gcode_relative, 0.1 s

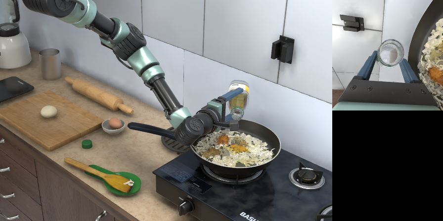R 536 187 269, 63 77 -6, -1 -7 -100, 59. Camera 316 -1147 994, 1 87 -49, 100 -1 0

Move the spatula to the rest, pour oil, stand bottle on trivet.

G91 G1 X0.0 Y0.0 Z0.0 A0.0 B0.0 C0.0 S48.8
